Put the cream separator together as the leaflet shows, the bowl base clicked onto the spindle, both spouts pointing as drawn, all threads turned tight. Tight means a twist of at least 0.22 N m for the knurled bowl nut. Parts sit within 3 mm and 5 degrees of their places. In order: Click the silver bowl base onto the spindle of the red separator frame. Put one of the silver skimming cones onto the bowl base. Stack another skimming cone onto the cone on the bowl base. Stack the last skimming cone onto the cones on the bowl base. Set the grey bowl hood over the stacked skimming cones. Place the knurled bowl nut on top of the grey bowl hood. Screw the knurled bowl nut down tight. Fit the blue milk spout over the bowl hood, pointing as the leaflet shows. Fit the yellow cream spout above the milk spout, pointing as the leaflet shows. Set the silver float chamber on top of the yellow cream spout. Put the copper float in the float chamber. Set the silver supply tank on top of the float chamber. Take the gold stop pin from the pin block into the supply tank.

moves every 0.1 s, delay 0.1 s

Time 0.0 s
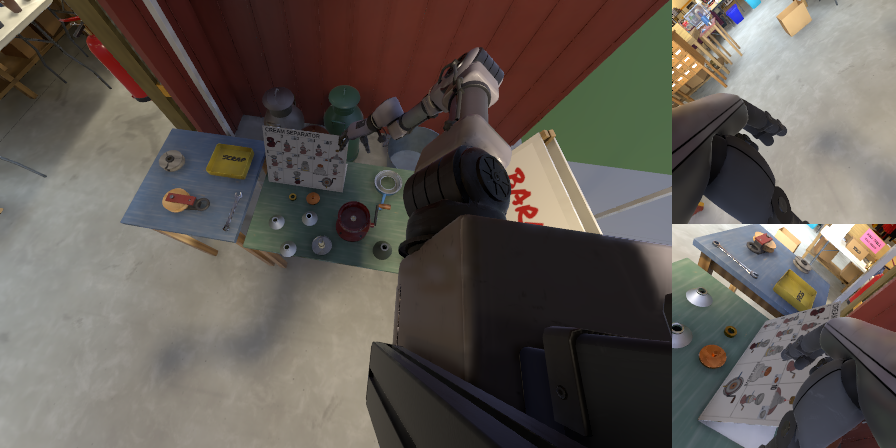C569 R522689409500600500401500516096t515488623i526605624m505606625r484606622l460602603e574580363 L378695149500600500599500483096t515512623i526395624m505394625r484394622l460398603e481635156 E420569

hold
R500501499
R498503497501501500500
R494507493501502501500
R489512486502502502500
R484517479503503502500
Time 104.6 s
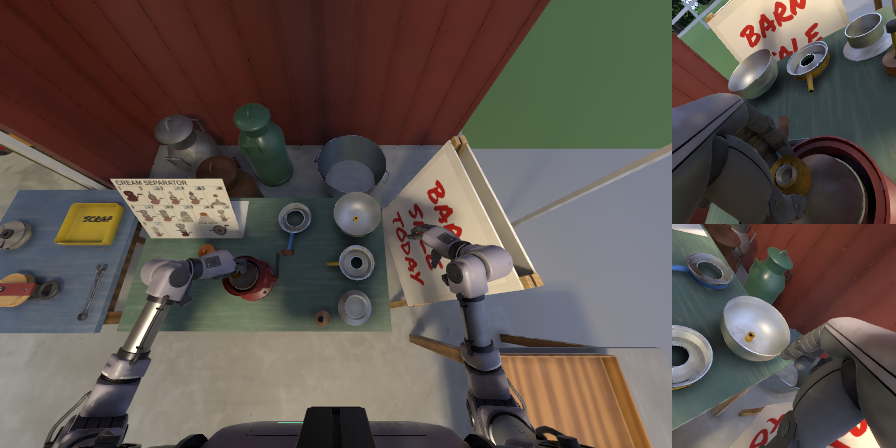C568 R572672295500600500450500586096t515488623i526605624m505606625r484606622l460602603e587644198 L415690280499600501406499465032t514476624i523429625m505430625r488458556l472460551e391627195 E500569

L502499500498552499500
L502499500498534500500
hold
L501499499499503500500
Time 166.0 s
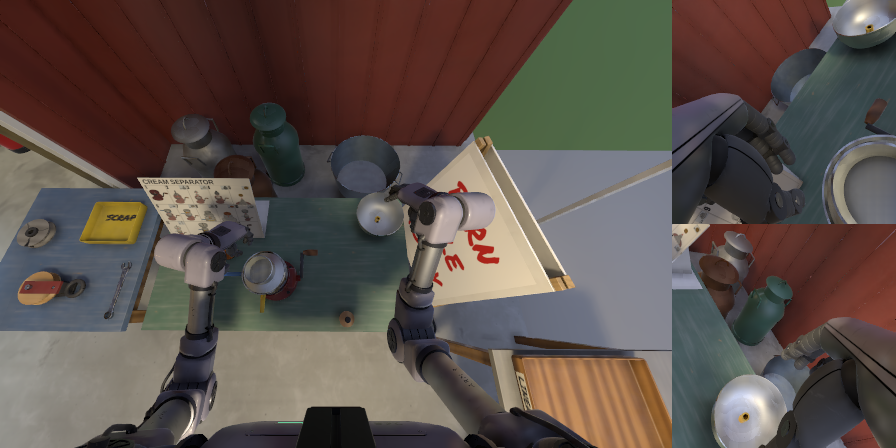C568 R550644315500600500450500586096t515488623i526605624m505606625r484606622l460602603e546643234 L428666297495599490460489409024t515472624i522433625m505434625r489460566l473462559e422645205 E500569

L457523514503492499500
L462530512503492499500
L466538510503491499500
L469543509503492500500
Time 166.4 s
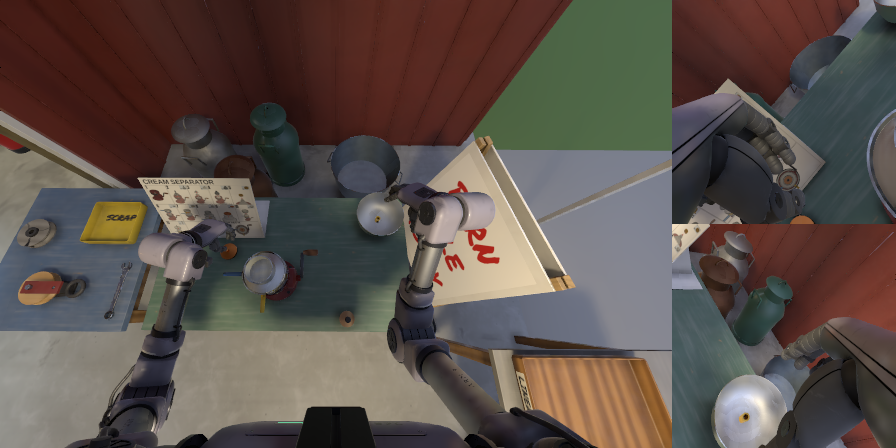C568 R550644315500600500450500586096t515488623i526605624m505606625r484606622l460602603e546643234 L411676302498600492471491405024t515472624i522433625m505434625r489460566l473462559e404637203 E500569

L472546509503492500500
L474549509503492500500
L474551508503492500500
L474553507503492501500
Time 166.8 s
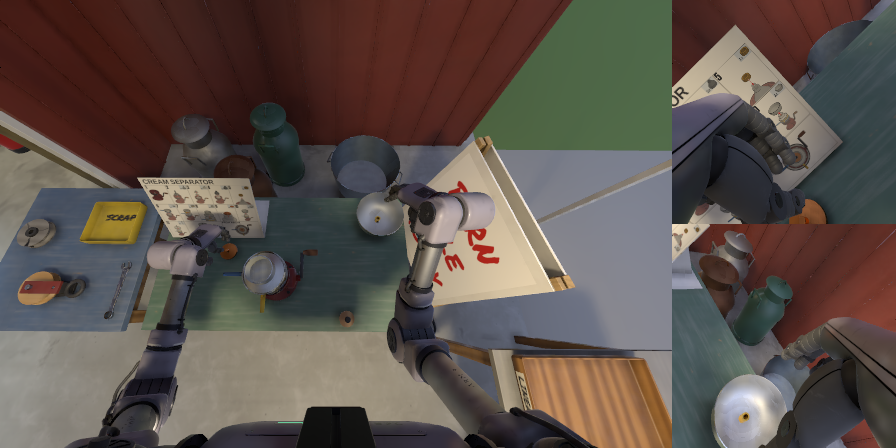C568 R550644315500600500450500586096t515488623i526605624m505606625r484606622l460602603e546643234 L399695306500600495482495402024t515472624i522433625m505434625r489460566l473462559e405638205 E500569

L475554507502492501500
L476552508502492501500
L475553508503492500500
L477548507503492501500
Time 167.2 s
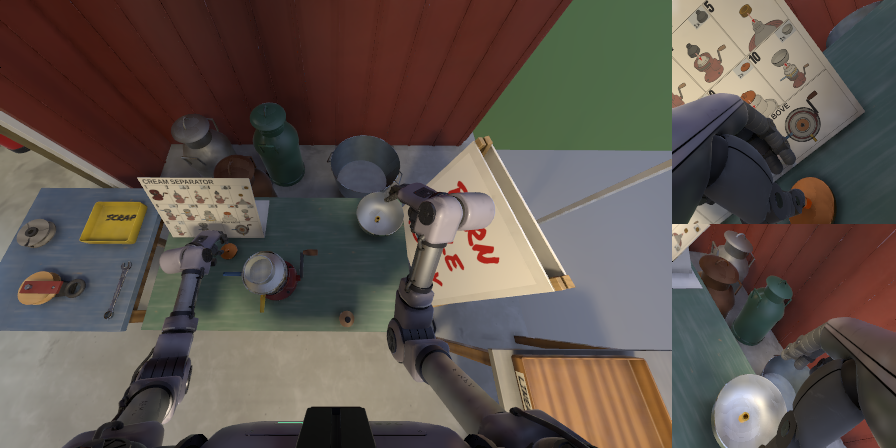C568 R550644315500600500450500586096t515488623i526605624m505606625r484606622l460602603e546643234 L388716310500600497494497400024t515472624i522433625m505434625r489460566l473462559e409640213 E500569

L486532504
hold
hold
hold
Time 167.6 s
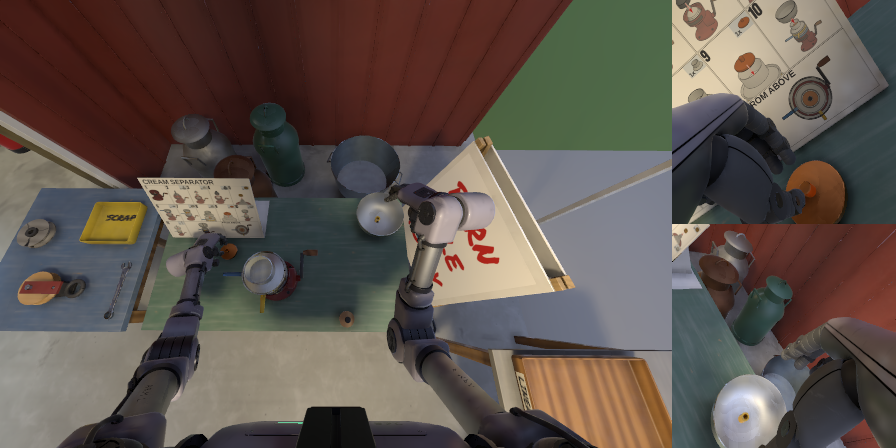C568 R550644315500600500450500586096t515488623i526605624m505606625r484606622l460602603e546643234 L382726311500600500500500400024t515472624i522433625m505434625r489460566l473462559e412639224 E500569

hold
L501501500
L502501500
L502501500
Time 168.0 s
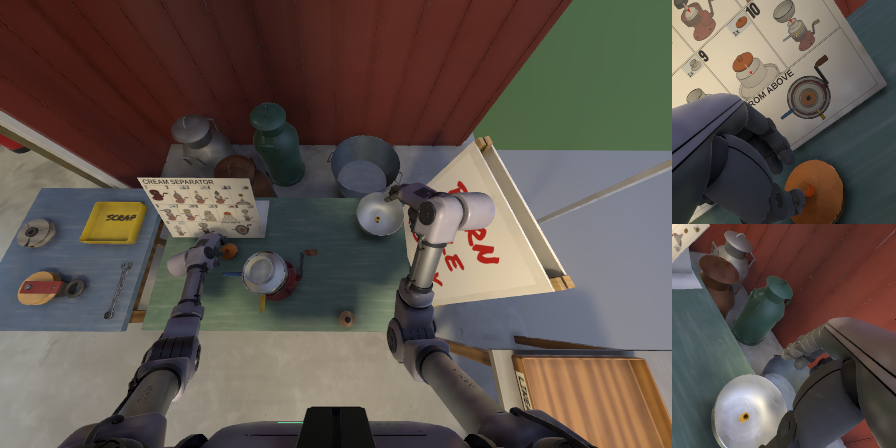C568 R550644315500600500450500586096t515488623i526605624m505606625r484606622l460602603e546643234 L383727311500600500500500400024t515472624i522433625m505434625r489460566l473462559e412639223 E500569

hold
hold
hold
L499516500500499499500
L498529500501499499500i500501500m500501500
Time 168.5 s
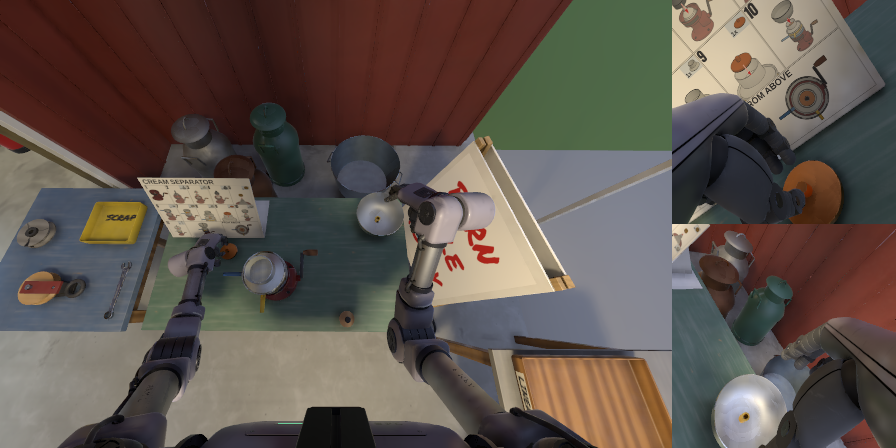C568 R550644315500600500450500586096t515488623i526605624m505606625r484606622l460602603e546643234 L383727311500600500499500400024t515472624i522433625m505434625r489460566l473462559e413640223 E500569

L499523500t500496500i500504500m500505500
L500507500
Li500504500m500505500
Lt500497500i500504500m500505500
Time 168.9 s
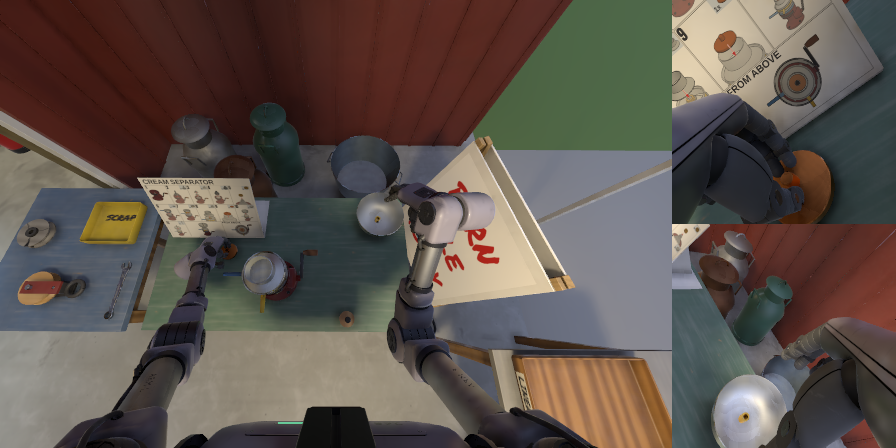C568 R550644315500600500450500586096t515488623i526605624m505606625r484606622l460602603e546643234 L383735311501600500500500400017t515469624i522437625m505438625r489460566l473462559e414638231 E500569

L500500501t500497500i500504500m500505500
Li500504500m500505500
Lt500497500i500505500m500505500
Lt500497500i500505500m500501500
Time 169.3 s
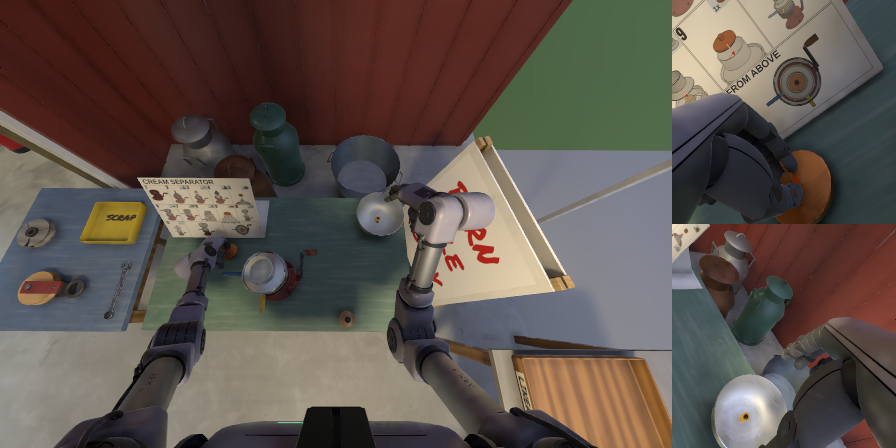C568 R550644315500600500450500586096t515488623i526605624m505606625r484606622l460602603e546643234 L383735311500600500500500400010t515467624i521441625m505443625r489460566l473462559e414638232 E500569

Lt500501500i500505500
Lt500499500i500501500m500502499
Lt501494498i500502499m500505498r500500499l500500499
Lt501489497i500503498m500506498r500500497l500500497
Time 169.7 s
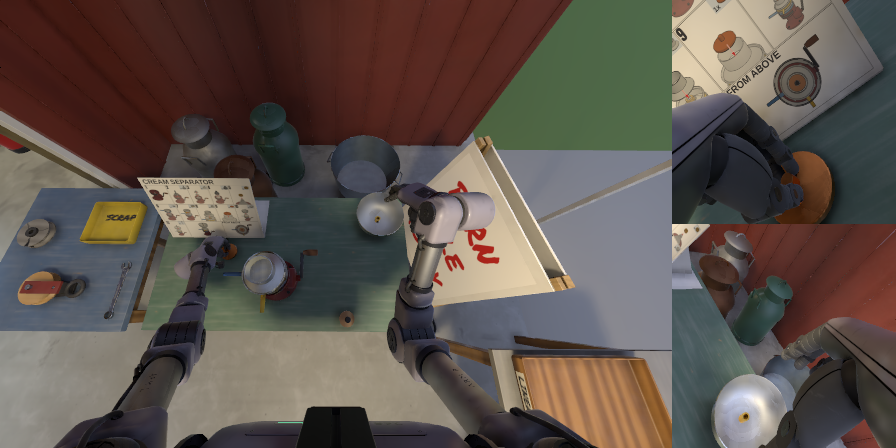C568 R550644315500600500450500586096t515488623i526605624m505606625r484606622l460602603e546643234 L383735311500600500500500400008t515467624i521444626m505444625r489460566l473462559e414638231 E500569

hold
Li500504498r500500497
Lr500500497l500500498
Ll500500498
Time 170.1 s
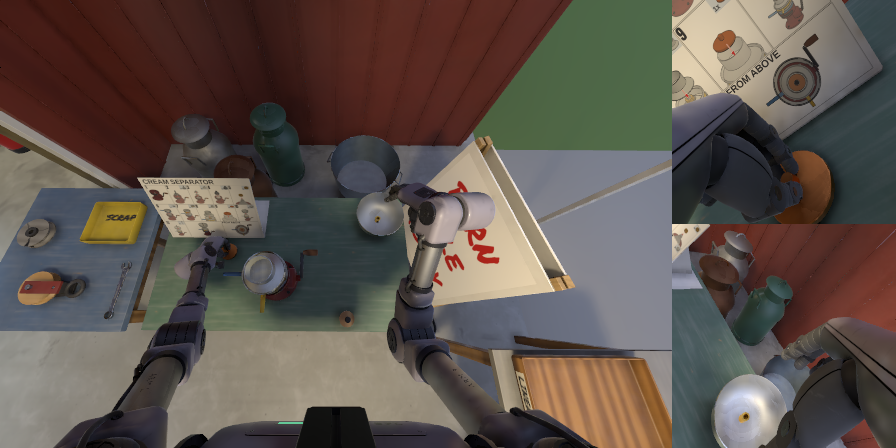C568 R550644315500600500450500586096t515488623i526605624m505606625r484606622l460602603e546643234 L383735311500600500500500400006t515466624i521444625m505445625r489460562l473462556e414638232 E500569

Lm500505498r500500497l500500498
Lt501490497r500499497l500499498
Ll500499498
Li500504499r500499498l500499498
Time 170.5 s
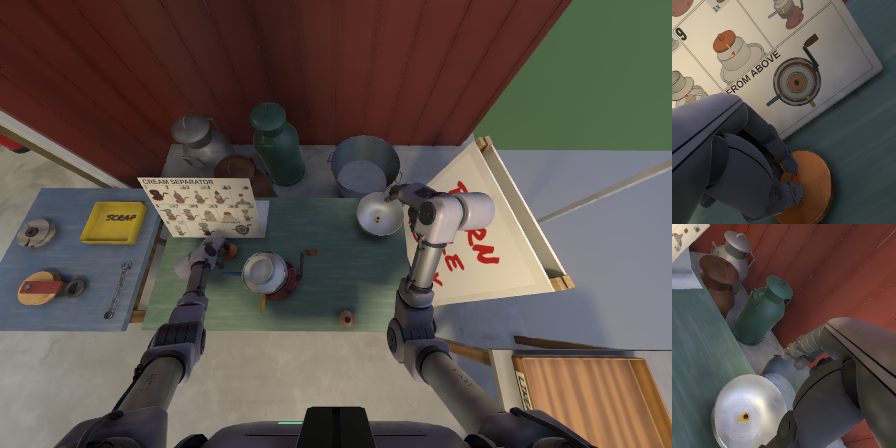C568 R550644315500600500450500586096t515488623i526605624m505606625r484606622l460602603e546643234 L383735311500600500500500400006t515465624i521444625m505445625r488459559l473461554e414638232 E500569

L499500500r500499498l500499498
L498499500t500489497i500505499m500506498l500499498
Lm500506497r500499499
Lr500499499
hold
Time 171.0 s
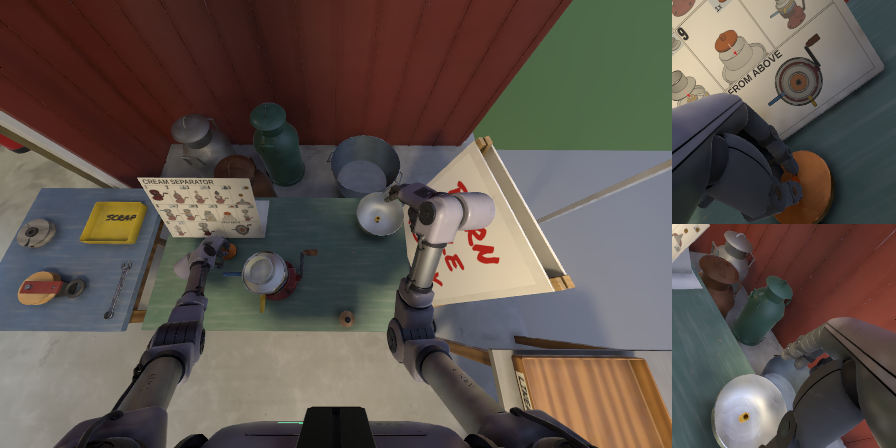C568 R550644315500600500450500586096t515488623i526605624m505606625r484606622l460602603e546643234 L382735311500600500500500400005t515465624i521444625m505445626r488458556l472460551e414638232 E500569

Lt501488496
L500495500i500505498
L500487500m500507497
L503474498500504500500
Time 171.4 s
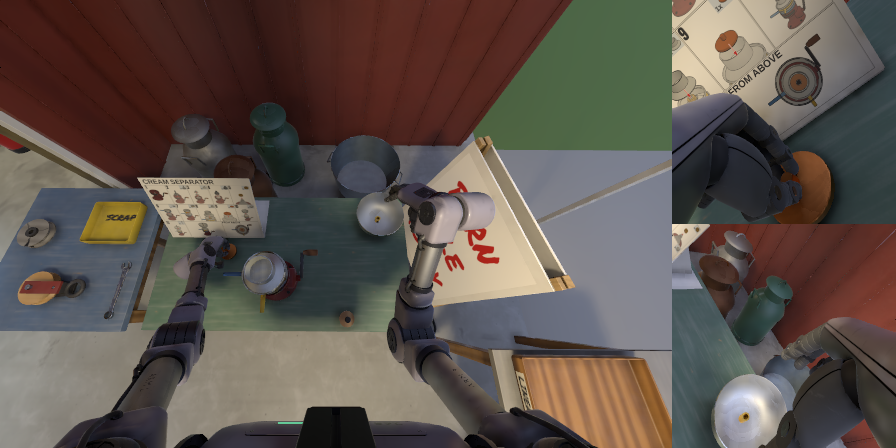C568 R550644315500600500450500586096t515488623i526605624m505606625r484606622l460602603e546643234 L382734311500600500500500400005t515465624i521444625m505445626r488457556l472460551e414638231 E500569

L508459495500511500500
L514450492500516500500
L518447490500518500500
L521448488500519499500
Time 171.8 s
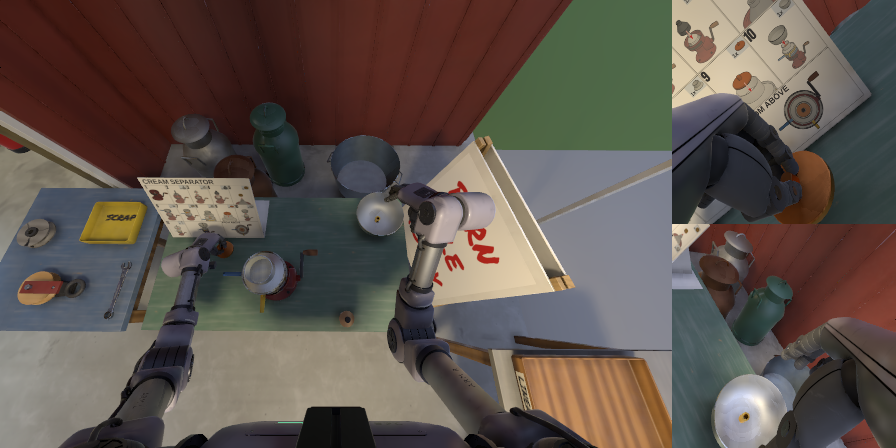C568 R550644315500600500450500586096t515488623i526605624m505606625r484606622l460602603e546643234 L385719309500600500488500401005t515465624i521444625m505445626r488457556l472460551e409639216 E500569

L523449488500519499500
L523447487499519499500
L523448488499519499500
L524448488500519499500
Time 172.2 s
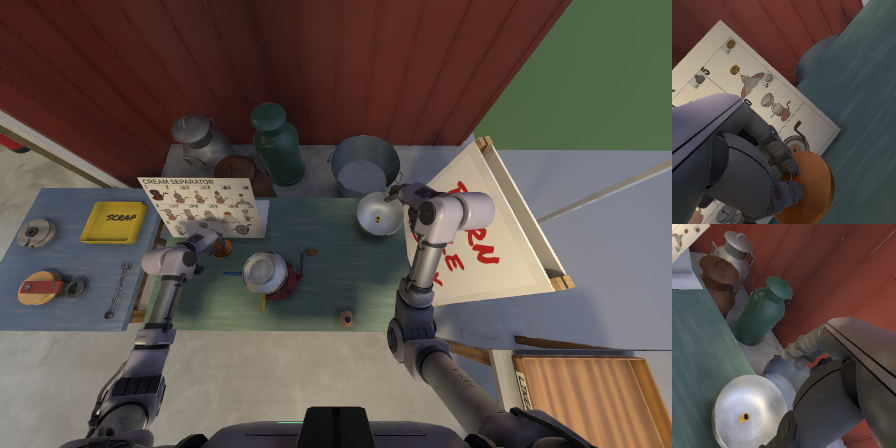C568 R550644315500600500450500586096t515488623i526605624m505606625r484606622l460602603e546643234 L394698304499600500463500407005t515465624i521444625m505445626r488457556l472460551e398634205 E500569

L524450488500519499500
L525452486499519499500
L526455485499519499500
L529460484499518498500
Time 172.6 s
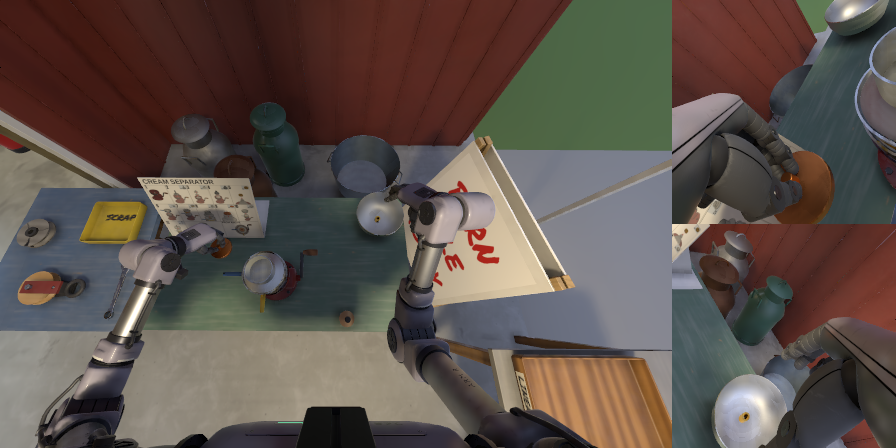C568 R550644315500600500450500586096t515488623i526605624m505606625r484606622l460602603e546643234 L404677299499600501439500420005t515465624i521444625m505445626r488457556l472460551e386623200 E500569

L533466483499518498500
L537473481500519499500
L541482478500519499500
L545492476499519499500
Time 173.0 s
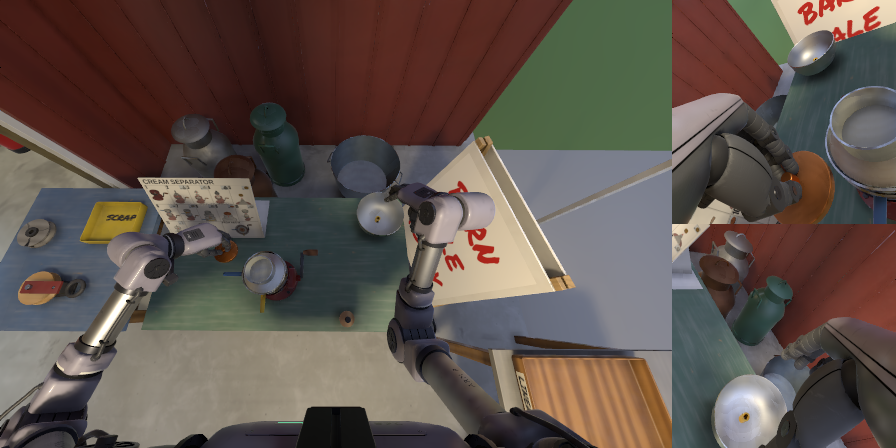C568 R550644315500600500450500586096t515488623i526605624m505606625r484606622l460602603e546643234 L417663292499600501421500438005t515465624i521444625m505445626r488457556l472460551e379615200 E500569

L545501477499518499500
L541512480500519499500
L530523485500518500500
L519524491499514500500
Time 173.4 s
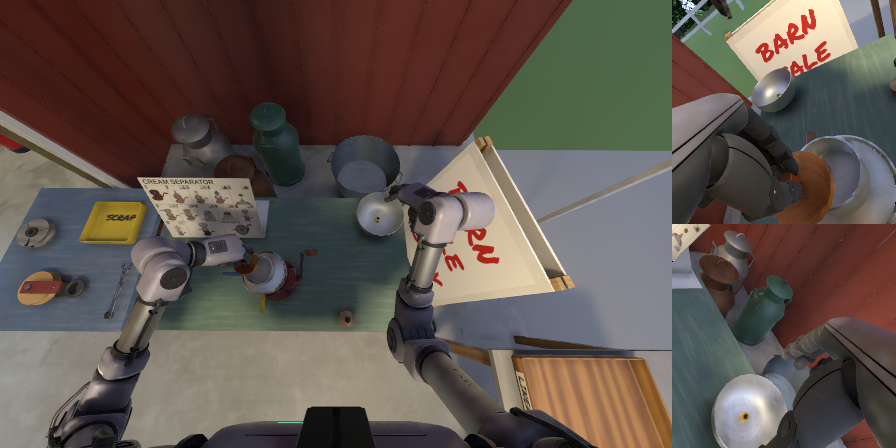C568 R550644315500600500450500586096t515488623i526605624m505606625r484606622l460602603e546643234 L435662283500600501408500461005t515465624i521444625m505445626r488457556l472460551e393629198 E500569

L509513496499508500500
hold
L499500500500500500500
hold
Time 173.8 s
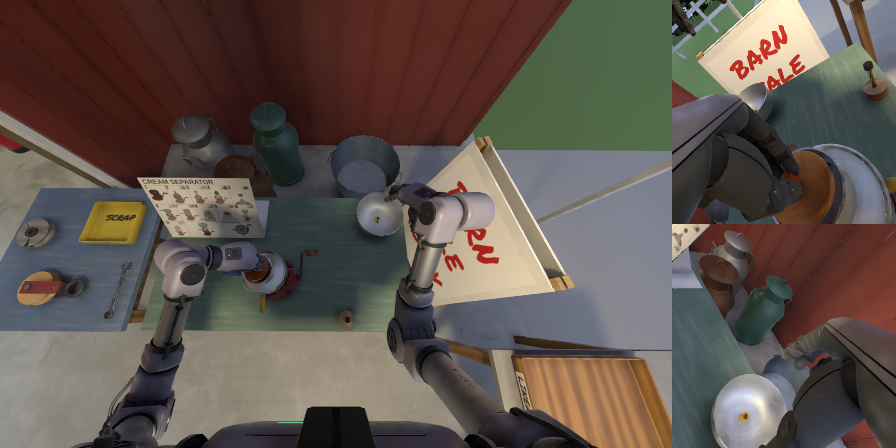C568 R550644315500600500450500586096t515488623i526605624m505606625r484606622l460602603e546643234 L440669280500600500403500474005t515465624i521444625m505445626r488457556l472460551e405638199 E500569

L501500500
hold
L500501500
L501510500
L501519500
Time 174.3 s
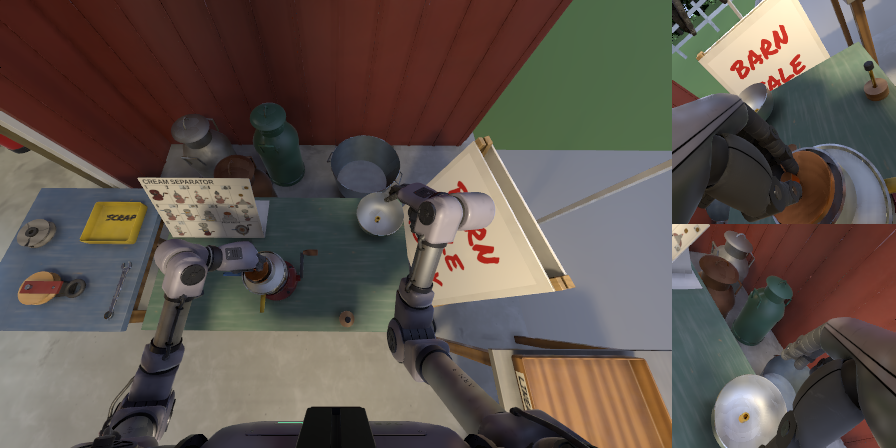C568 R550644315500600500450500586096t515488623i526605624m505606625r484606622l460602603e546643234 L440669280500600500404500474005t515465624i521444625m505445626r488457556l472460551e405638199 E500569

L501521500
L500518500
L500514500
L500511499
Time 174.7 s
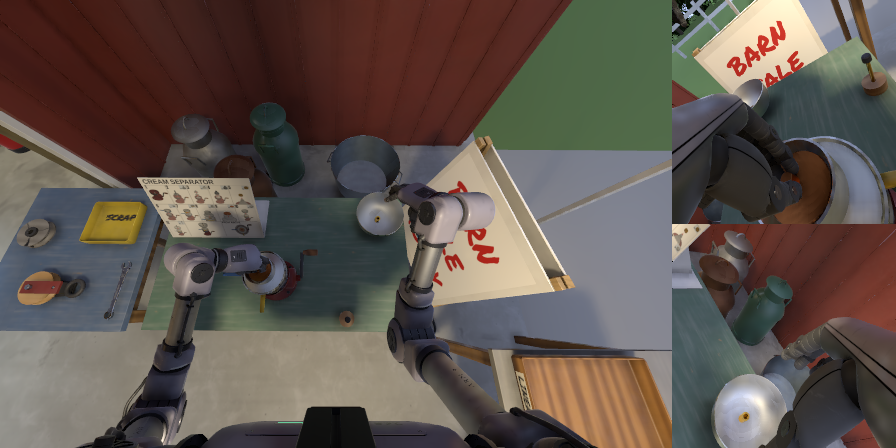C568 R550644315500600500450500586096t515488623i526605624m505606625r484606622l460602603e546643234 L440676280500600500404500474005t515465624i521444625m505445626r488457556l472460551e410640198 E500569

hold
L500502500
hold
hold
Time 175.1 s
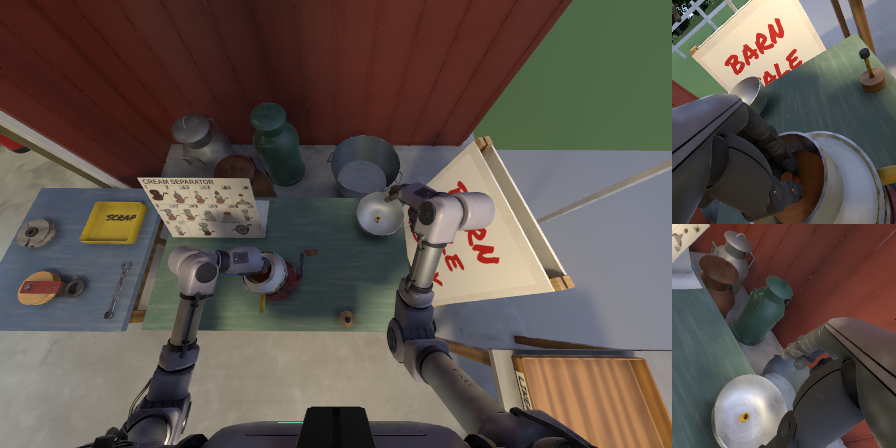C568 R550644315500600500450500586096t515488623i526605624m505606625r484606622l460602603e546643234 L440679280500600500404500474005t515465624i521444625m505445626r488457556l472460551e412641197 E500569

Lt500491497i500504498m500505497
Lt500497499i500501499m500502499
Lt500501500i500499500m500499500
hold
Lt500501500i500499500m500499500
Li500499500m500499500
Lt500503500i500497500m500497500
Lt500506500i501493500m500491500r500501503l500501502
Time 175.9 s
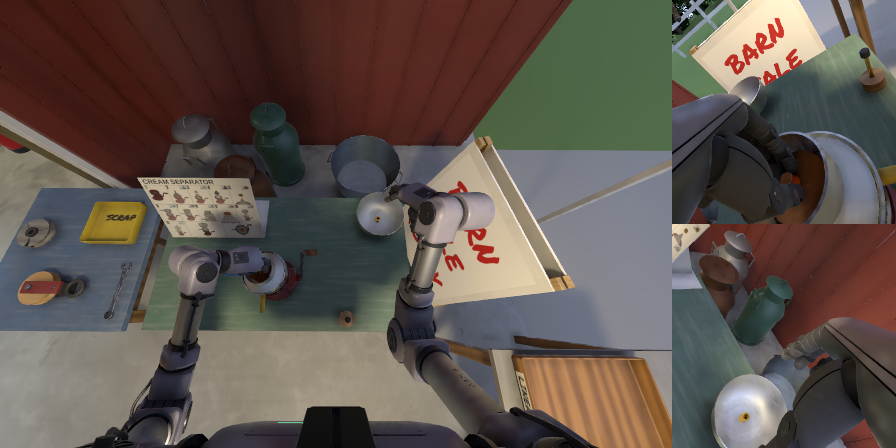C568 R550644315500600500450500586096t515488623i526605624m505606625r484606622l460602603e546643234 L440679280500600500404500474009t515467624i521442625m505443626r488457556l472460551e412641197 E500569

Lr500501505l501502505
Lt500502500m500495500r500501505l501502506
Lt500499500r500501506l500501505
L500500500r500501505l500500504
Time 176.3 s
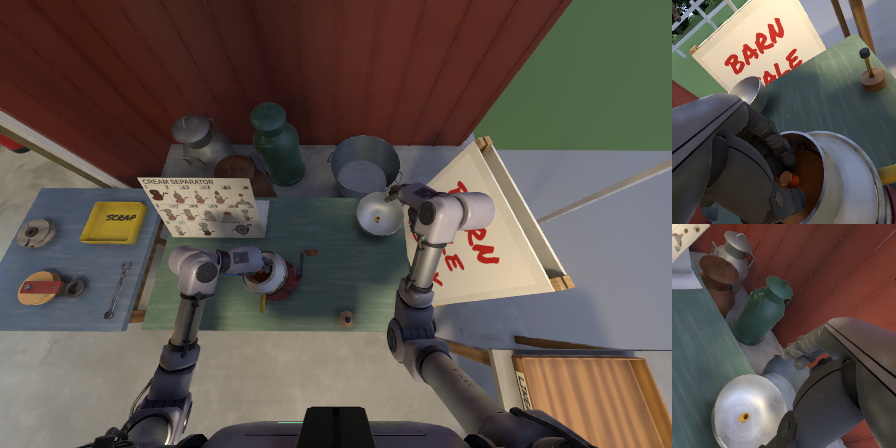C568 R550644315500600500450500586096t515488623i526605624m505606625r484606622l460602603e546643234 L440679280500600500404500474021t515472624i522436625m505436625r488458561l473462556e412641197 E500569

Lm500499500r500501504
hold
Lr500501501
L500498500
L500485500r500500501
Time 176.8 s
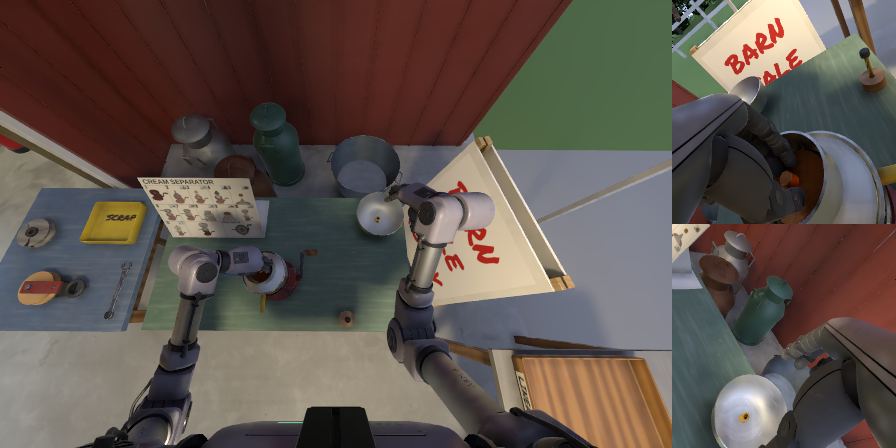C568 R550644315500600500450500586096t515488623i526605624m505606625r484606622l460602603e546643234 L440679280500600500404500474020t515471624i522436625m505436625r489460565l473462559e412641197 E500569

L500469500t500502500i500497500m500497500
L499458501t500506500i501494500m500494500
L499457501t500507500i501493500m500493500
L500471500
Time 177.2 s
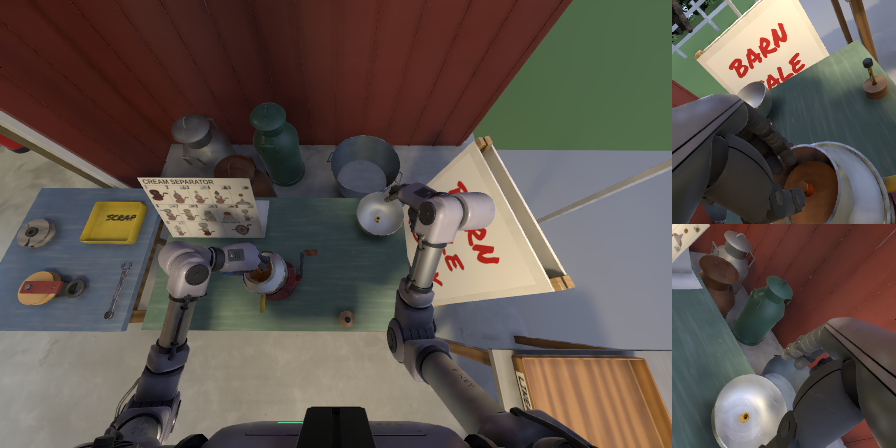C568 R550644315500600500450500586096t515488623i526605624m505606625r484606622l460602603e546643234 L440669280500600500404500474025t515473624i522433625m505433625r489460566l473462559e406638199 E500569

Lm500498500
hold
L500500500
hold
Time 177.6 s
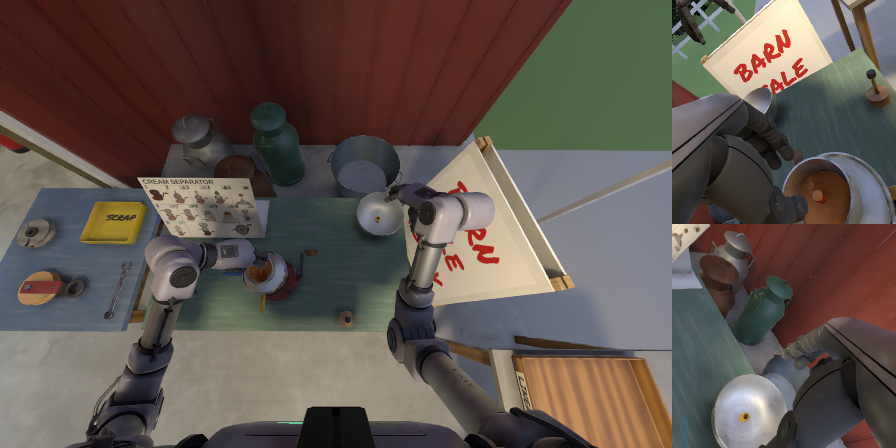C568 R550644315500600500450500586096t515488623i526605624m505606625r484606622l460602603e546643234 L440662280500600500404500474035t515478624i523428625m505428625r489460566l473462559e400635200 E500569

hold
B500499500
B502495500
B505487500
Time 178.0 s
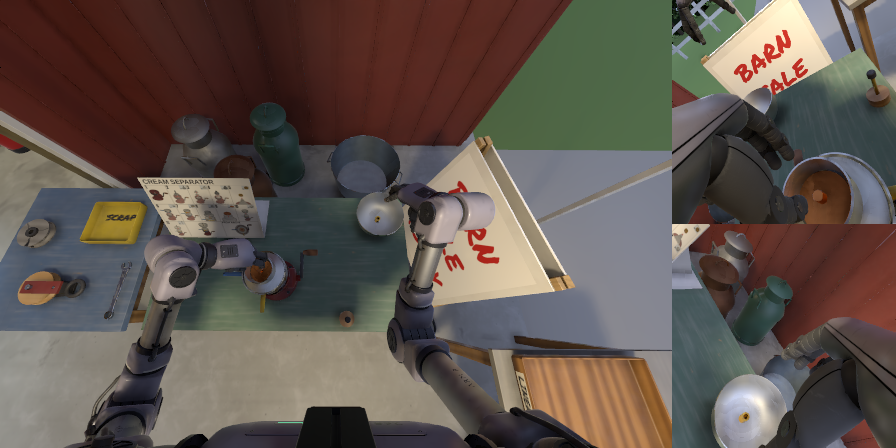C568 R550644315500600500450500586096t515488623i526605624m505606625r484606622l460602603e546643234 L440661280500600500404500474035t515478624i523428625m505428625r489460566l473462559e400635201 E500569

B509476500
B513466499
B517457499
B520451499
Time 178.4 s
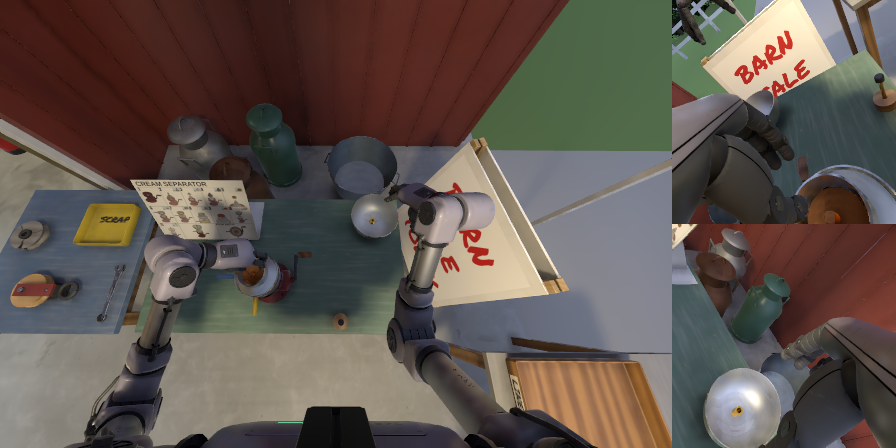C568 R549644315500600500450500586096t515488623i526605624m505606625r484606622l460602603e546643234 L440661280500600500404500474035t515478624i523428625m505428625r489460566l473462559e400634201 E500569

B522445500
B524440500
B526435500
B526435499
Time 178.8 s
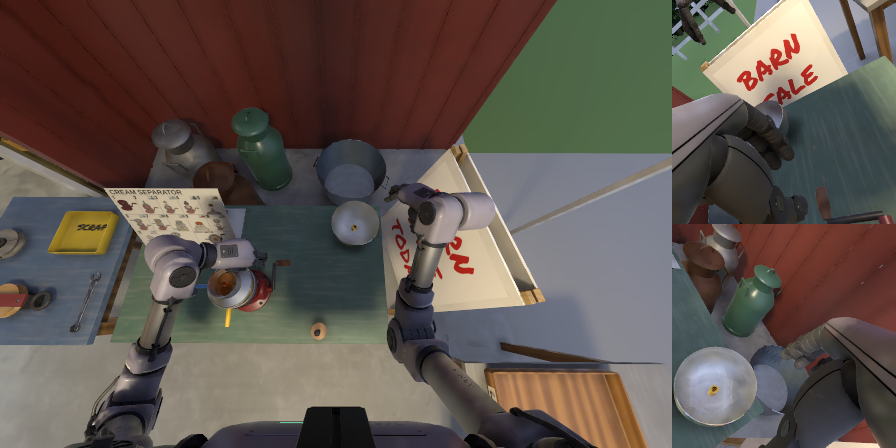C568 R549644315500600500450500586096t515488623i526605624m505606625r484606622l460602603e546643234 L440661280500600500404500474035t515478624i523428625m505428625r489460566l473462559e400634201 E500569

B526435499
B526435499
B525437499
B523443499
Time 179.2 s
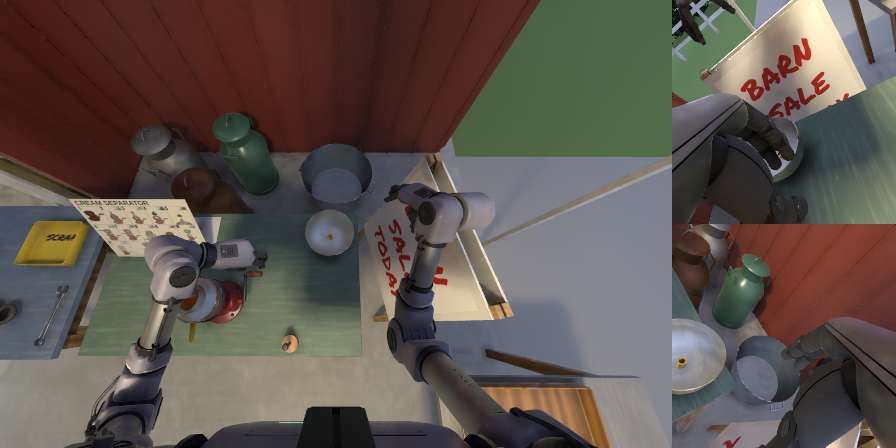C568 R550644315500600500450500586096t515488623i526605624m505606625r484606622l460602603e546643234 L440661280500600500404500474035t515478624i523428625m505428625r489460566l473462559e400634201 E500569

B521448500
B517456500
B514464500
B510474499
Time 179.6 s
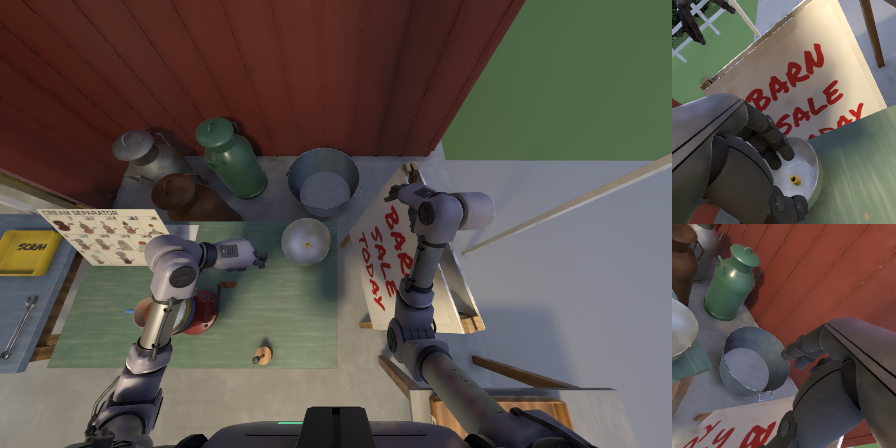C568 R550644315500600500450500586096t515488623i526605624m505606625r484606622l460602603e546643234 L440661280500600500404500474035t515478624i523428625m505428625r489460566l473462559e400635200 E500569

B507484500
B503492500
hold
hold
